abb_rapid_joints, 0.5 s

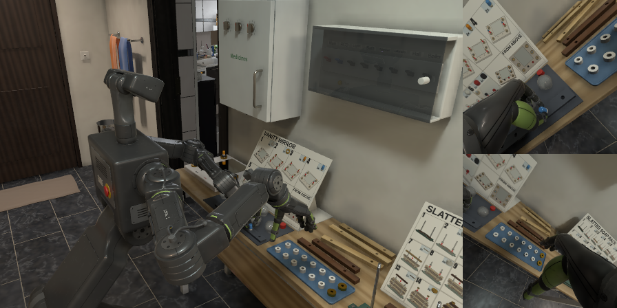R joints 92 112 -75 128 -92 68 -161, 321 -443 207, -1 0 -100, 100 -1 -1, 96, tips 15 -12 123, 21 106 124, 4 106 125, -13 107 122, -28 104 102. L joints 73 -4 -94 95 37 -91 93, 412 -143 34, -1 0 -100, -99 11 1, 1, tips 15 -34 124, 16 -57 125, 7 -43 72, -10 -40 63, -21 -39 57. Torso joints 355. Base. Camera -329 -1118 831, 51 77 -38, 83 -56 0
T_ROB_R: MoveAbsJ [91.7,111.6,-75.3,128.0,-91.5,68.5,-161.2], vmax, fine, tool0;
T_ROB_R: g_MoveTo 96.0;
T_ROB_R: Set_thumb [15.0,-12.0,123.1];
T_ROB_R: Set_index [21.1,105.7,124.2];
T_ROB_R: Set_middle [4.0,106.2,125.3];
T_ROB_R: Set_ring [-12.5,106.7,121.6];
T_ROB_R: Set_little [-28.2,104.4,102.2];
T_ROB_L: MoveAbsJ [73.5,-4.0,-93.8,95.2,36.8,-91.3,93.4], vmax, fine, tool0;
T_ROB_L: g_MoveTo 1.5;
T_ROB_L: Set_thumb [15.1,-33.8,123.7];
T_ROB_L: Set_index [15.9,-57.2,125.0];
T_ROB_L: Set_middle [6.6,-43.4,71.6];
T_ROB_L: Set_ring [-9.8,-40.4,62.9];
T_ROB_L: Set_little [-20.9,-39.3,57.3];
Set_torso [355.0];
Set_base [0.0,0.0,0.0];

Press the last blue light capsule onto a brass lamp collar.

T_ROB_R: MoveAbsJ [91.7,111.6,-75.2,128.0,-91.5,68.6,-161.2], vmax, fine, tool0;
T_ROB_R: Set_thumb [14.9,-11.9,123.1];
T_ROB_L: MoveAbsJ [77.2,-3.8,-90.9,97.2,40.8,-94.1,92.7], vmax, fine, tool0;
T_ROB_L: g_MoveTo 0.0;
T_ROB_L: Set_thumb [16.0,-41.7,122.2];
T_ROB_L: Set_index [17.0,-49.4,123.1];
T_ROB_L: Set_middle [6.6,-43.5,66.3];
T_ROB_L: Set_ring [-9.7,-40.8,58.2];
T_ROB_L: Set_little [-20.7,-39.8,53.2];
Set_base [-0.2,0.1,0.0];
